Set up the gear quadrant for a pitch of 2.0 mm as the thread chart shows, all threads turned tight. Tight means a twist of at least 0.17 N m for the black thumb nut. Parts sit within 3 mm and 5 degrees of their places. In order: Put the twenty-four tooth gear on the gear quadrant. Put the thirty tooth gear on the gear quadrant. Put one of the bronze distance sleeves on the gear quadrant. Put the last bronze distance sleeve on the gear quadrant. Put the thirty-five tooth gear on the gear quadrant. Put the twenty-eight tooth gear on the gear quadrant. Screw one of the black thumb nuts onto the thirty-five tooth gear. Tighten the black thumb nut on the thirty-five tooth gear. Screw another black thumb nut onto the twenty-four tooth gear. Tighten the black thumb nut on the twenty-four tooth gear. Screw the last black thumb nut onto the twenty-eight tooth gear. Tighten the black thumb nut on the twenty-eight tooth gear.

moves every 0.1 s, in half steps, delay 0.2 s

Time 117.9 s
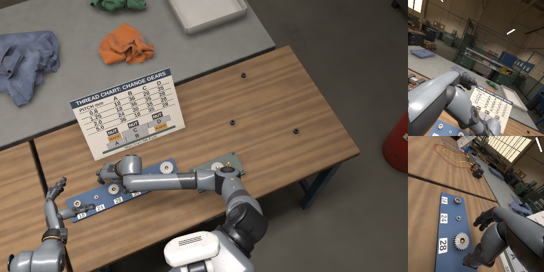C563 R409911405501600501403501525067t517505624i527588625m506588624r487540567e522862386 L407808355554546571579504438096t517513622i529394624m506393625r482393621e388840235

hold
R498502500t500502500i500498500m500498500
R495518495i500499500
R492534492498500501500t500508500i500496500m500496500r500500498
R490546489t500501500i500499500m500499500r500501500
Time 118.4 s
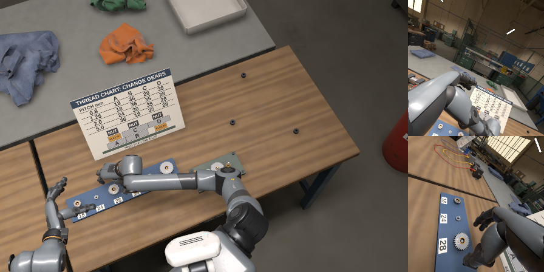C563 R409911405500600501403500525065t517506624i527587625m506587624r487540567e522863386 L407808355554546571579504438096t517513622i529394624m506393625r482393621e388840235

R490550489t500506500i500497500m500497500r500500499
R493544494t500498500i500501500m500501500r500500501
R499534498
R502524500i500501500
R502518499
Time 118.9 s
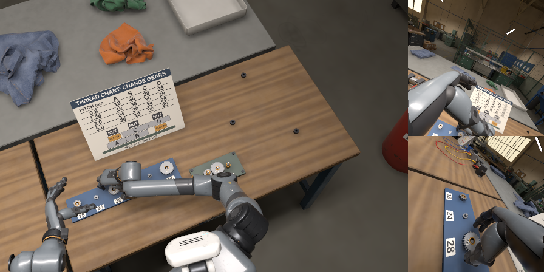C563 R407923403500600499403500525059t517510624i527585625m506585624r487540566e519866382 L407808355554546571579504438096t517513622i529394624m506393625r482393621e388840235

R500510500
hold
hold
hold
R502500499t501504500i500495500m500495501
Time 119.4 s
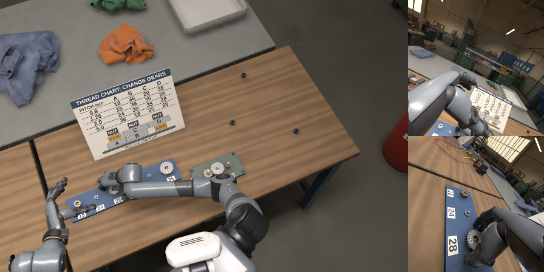C563 R407925403499600500403500525061t516508624i527586625m506585624r487540567e518866381 L408808355554546571579504438096t517513622i529394624m506393625r482393621e388840235

R502496499
R502496500t500504500m500495500
Rt500504500i500495500m500495500
R500498500t500504500i500495500m500495500
Rt500504500i500495500m500495500
Rt500504500i500495500m500495500
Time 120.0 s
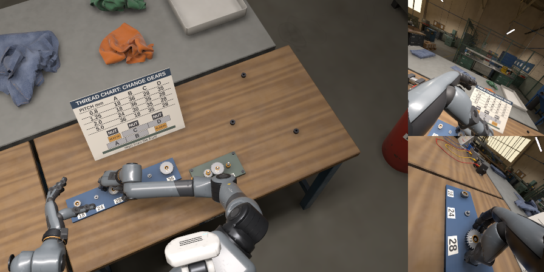C563 R407925403500600500403500525050t517513624i526579625m506579625r487540567e519866382 L407808355554546571579504438096t517513622i529394624m506393625r482393621e388840235

Rt500504500i499495500m500495500
Rt500500499i500499500m500499500
Rt500506499i500498499m500498499r500500499
Rt501513498i500495499m500495498r500500497
Rt501517498i499493499m500493498
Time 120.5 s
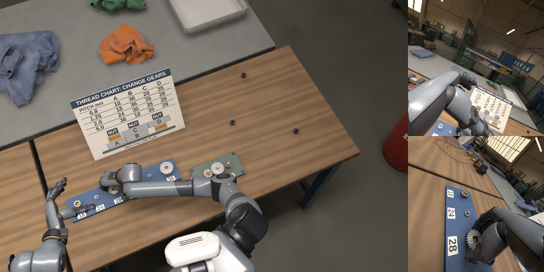C563 R407925403500600500403500525044t517515623i526575625m506574625r487540566e519866382 L407808355554546571579504438096t517513622i529394624m506393625r482393621e388840235

Rr500500497
Rt501516498i499491499m500491498r500500497
Rr500500497
Rt501513498i499492498m500493498r500500497
Rt501511499i500494499m500494499r500500497
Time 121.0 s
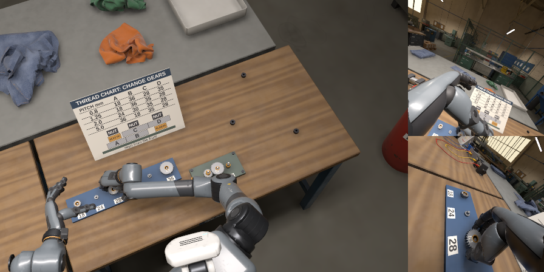C563 R407925403500600500403500525041t517517624i526574625m506573625r487540562e519866382 L407808355554546571579504438096t517513622i529394624m506393625r482393621e388840235

hold
Rr500501498
Rm500495498r500501498
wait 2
R502498499r500501499
hold
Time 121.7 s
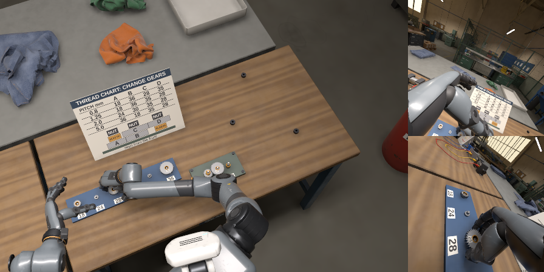C563 R407925403500600500403500525041t517516624i526574625m506573624r487541557e519866382 L407808355554546571579504438096t517513622i529394624m506393625r482393621e388840235

hold
hold
R500488500
R500474500
R500458500500502500500
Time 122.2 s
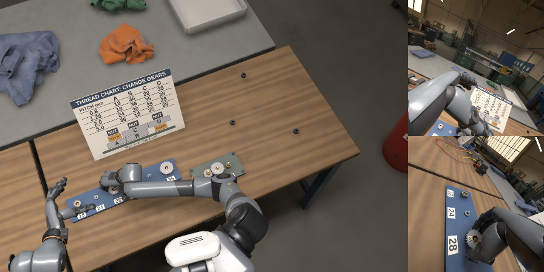C563 R407924403500600500403500525041t517516624i526574625m506573624r486542556e519866382 L407808356554546571579504438096t517513622i529394624m506393625r482393621e388840235

R508450502501504502500
R535448507507510512500t501512498i499493499r500501500
R563456510512516519500t501514498i499492499m500494499
R575466513514518524500t501516497m500493498
R577474514517518529500i499491498
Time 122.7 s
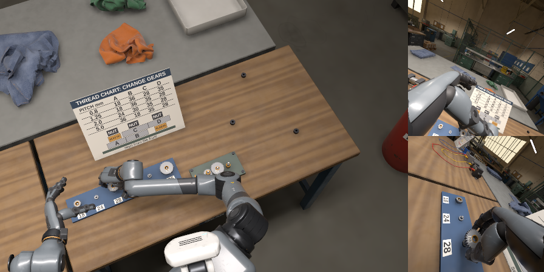C563 R410914404496600502404495529041t517516624i526574625m506573624r486543556e525866383 L407808355554545571579504438096t517513622i529394624m506393625r482393621e388840235

R573480513517518529500t502516497
R572484510518518527500m500492498
R576488511518518527500
R581488513518518525500
R591488515515522520500
